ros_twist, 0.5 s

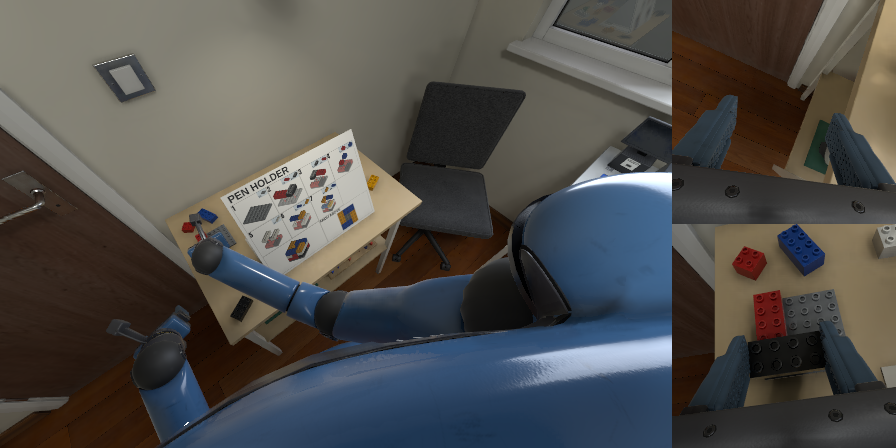R 592 198 60, 69 21 -69, 30 -96 0, 62. L 371 318 84, 59 33 -74, 52 -85 3, 80. Base. Camera 95 -26 748, 50 -20 -84, -37 -93 0

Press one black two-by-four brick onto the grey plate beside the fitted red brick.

right_twist: {linear: {x: -0.001, y: -0.002, z: -0.019}, angular: {x: 0.00, y: 0.00, z: 0.00}}
right_gripper: {position: 0.052}
left_twist: {linear: {x: 0.000, y: 0.000, z: 0.000}, angular: {x: 0.00, y: 0.00, z: 0.00}}
left_gripper: {position: 0.080}
cmd_vel: {linear: {x: 0.000, y: 0.000}, angular: {z: 0.000}}
